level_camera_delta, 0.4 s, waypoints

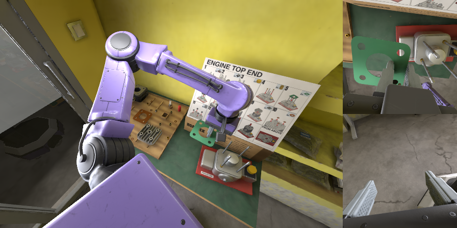R 83 1003 -390, -61 57 -55, -68 0 74, 94. L 170 442 259, -1 100 1, 84 1 -55, 25. Base. Head 48 50. Camera 1489, 0 77 64, 100 0 0

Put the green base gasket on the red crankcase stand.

R500500500 L564491459500478499495 B500500500
